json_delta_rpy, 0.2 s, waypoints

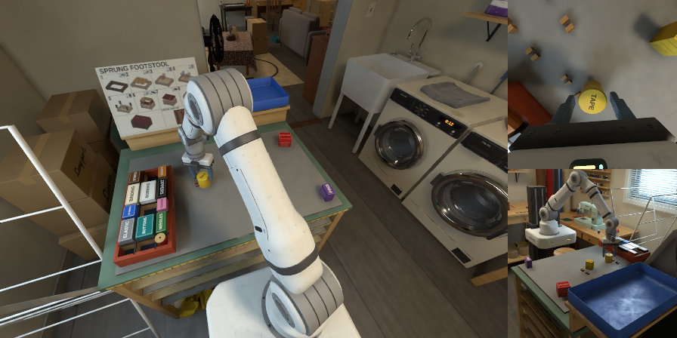R 603 168 66, 1 0 -100, -47 -88 0, 66. Base. Camera 0 126 715, 65 -20 -73, -30 -95 0

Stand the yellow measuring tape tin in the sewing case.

{"arm": {"position": {"x": -0.2, "y": 0.0, "z": -0.4}, "rotation": {"roll": 0.0, "pitch": 0.2, "yaw": 0.8}, "grip": 0.44}, "base": {"forward": 0.2, "left": 0.0, "turn_left": 0.0}}
